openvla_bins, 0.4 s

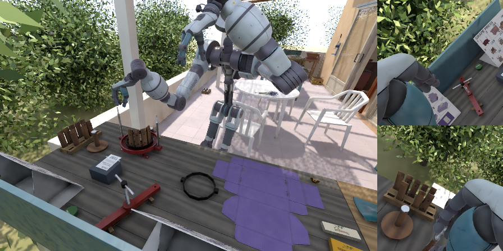R -415 -136 1055, -13 88 45, -92 -28 29, 22, tips 21 36 153, 30 79 155, 6 79 154. L 17 -276 708, -4 87 49, 66 -35 66, 119, tips 21 14 152, 30 -130 154, 6 -130 154. Base. Camera 743, 4 -87 -49

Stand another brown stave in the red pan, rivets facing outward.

53 117 146 134 124 126 48 128 128 128 128 128 128 128 128 128 128 128 128 128 128 128 255 128 128 128 128 128 128 128 128 128 128 128 128
